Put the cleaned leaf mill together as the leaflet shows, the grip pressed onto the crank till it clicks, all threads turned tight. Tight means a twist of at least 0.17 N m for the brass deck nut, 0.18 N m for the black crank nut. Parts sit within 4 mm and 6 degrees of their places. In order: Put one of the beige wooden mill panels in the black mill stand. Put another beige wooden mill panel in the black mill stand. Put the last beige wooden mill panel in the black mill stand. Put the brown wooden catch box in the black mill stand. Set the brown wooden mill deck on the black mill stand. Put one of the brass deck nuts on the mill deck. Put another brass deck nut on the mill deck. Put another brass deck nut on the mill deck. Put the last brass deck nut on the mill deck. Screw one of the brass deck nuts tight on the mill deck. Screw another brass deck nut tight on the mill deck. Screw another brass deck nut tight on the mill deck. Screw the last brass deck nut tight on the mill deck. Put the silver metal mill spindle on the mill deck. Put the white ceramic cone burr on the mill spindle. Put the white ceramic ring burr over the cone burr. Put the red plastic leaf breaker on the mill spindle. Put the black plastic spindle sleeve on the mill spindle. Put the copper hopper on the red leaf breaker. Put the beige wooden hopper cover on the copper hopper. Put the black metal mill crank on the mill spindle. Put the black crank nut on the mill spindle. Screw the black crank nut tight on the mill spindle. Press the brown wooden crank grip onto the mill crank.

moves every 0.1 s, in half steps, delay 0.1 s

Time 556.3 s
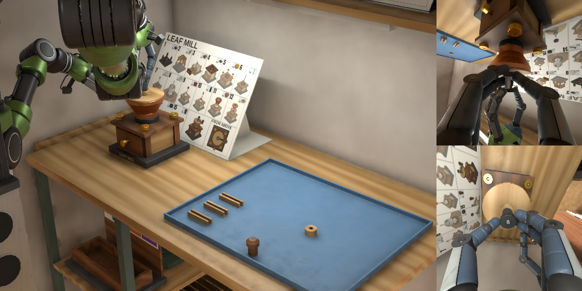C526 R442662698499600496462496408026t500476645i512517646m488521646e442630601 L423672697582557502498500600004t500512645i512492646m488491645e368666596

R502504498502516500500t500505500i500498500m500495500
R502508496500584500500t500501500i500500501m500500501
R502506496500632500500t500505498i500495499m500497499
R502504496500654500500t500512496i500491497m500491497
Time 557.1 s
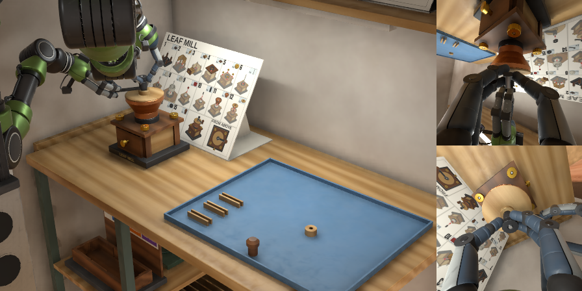C526 R443664698495600499401495485015t500482644i512508644m488519646e438615610 L422672697582557502498500600004t500513645i512492646m488491645e368666596

Ri500500501m500483494
R502496498500512498500m500481493
Rt500510497i500496498m500482494
hold
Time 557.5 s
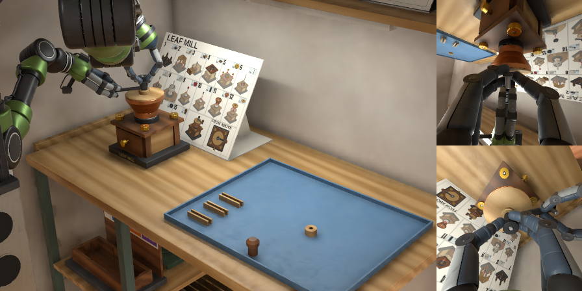C526 R443664698497600500400497498012t500485643i512507644m488520647e437612612 L423671697582557502498500600004t500513645i512492646m488491645e368666596

hold
Rt500507497i500499499m500486495
Rt500502499i500501501m500495499
Rt500499500i500503501m500501500
Rt500498500i500504501m500502500
Rt500497500i500505501m500503500
R502498498t500496500i500506501m500503500
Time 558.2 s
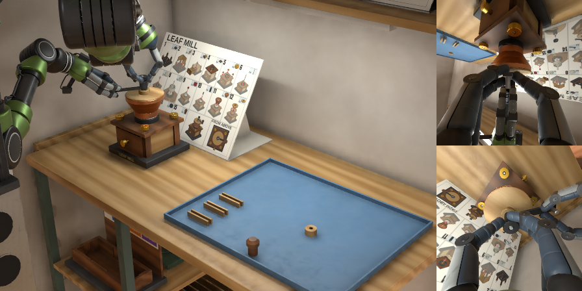C526 R443664698497600500400497498015t500482644i512506643m488523647e437611612 L423672697582557502498500600004t500513645i512492646m488491645e368666596

Rt500492501i500517503m500504499
Rt500495501i500521503
Rt500496501i500521503m500500499
Ri500510502m500498500
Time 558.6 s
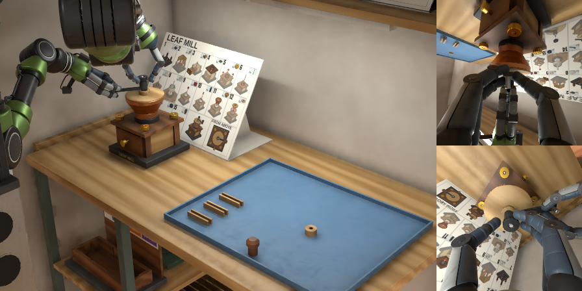C526 R443664698497600500400497498031t500476645i512522645m488527647e437611612 L422672697582557502498500600004t500512645i512492646m488491645e368666596

Ri500501501
R500494502i500496500
R501492506
R501490506500496502500
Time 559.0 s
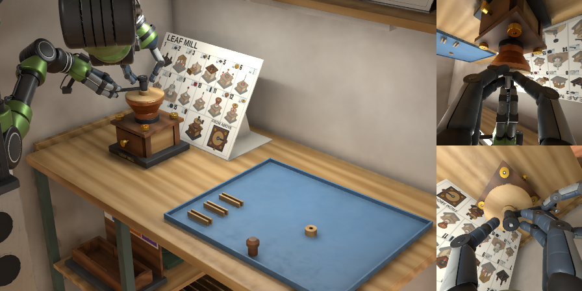C526 R443663698497600500400497498033t500475645i512526647m488525647e437610613 L423672697582557502498500600004t500512645i512492646m488491645e368666596

R500492502500490502500
R502496500500464500500
R502498498500436500500
R500498498500410500500
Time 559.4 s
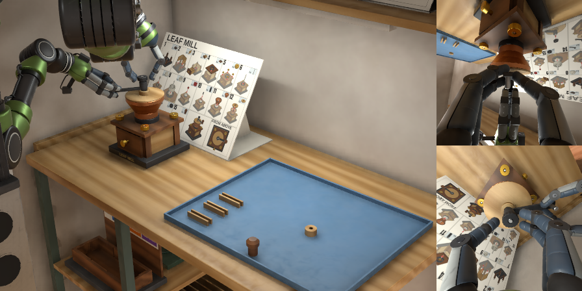C526 R443662700497600499401496488033t500475645i512525647m488524647e437613611 L422672697582557502498500600004t500512645i512492646m488491645e368666596

R500498498502400500500t500503500i500496500m500496500
R502498498502420500500t500511500i500488500m500488500
Ri500488500
Rt500503499i500497499m500497499
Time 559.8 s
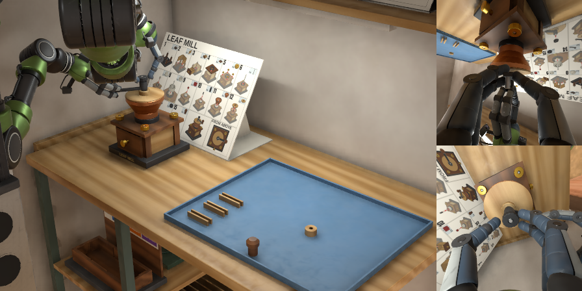C526 R443662700497600498417496445021t500481645i512520647m488519647e439622606 L423672697582557502498500600004t500512645i512492646m488491645e368666596

Rt500509495i500492496m500493496
R500500498500500500500t500520490i500483492m500485493
R500498498500510500500t500524487i500478490m500480491
R502496496500538500500
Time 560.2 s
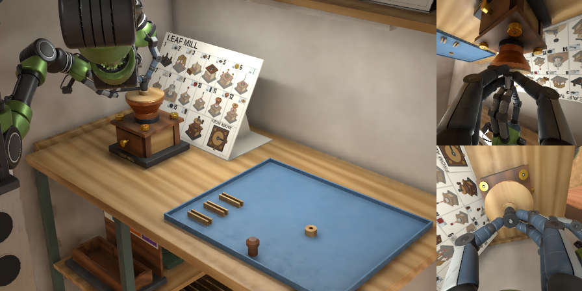C526 R443663700497600498420496440017t500484644i512519646m488517646e439623606 L423672697582557502498500600004t500512645i512492646m488491645e368666596

R502496496500568500500t500523488i500476490m500479491
R502496496502594500500t500523489
R502496496502602498500t500517492i500481493m500485494
R502494496502578498500t500506498i500493498m500499500
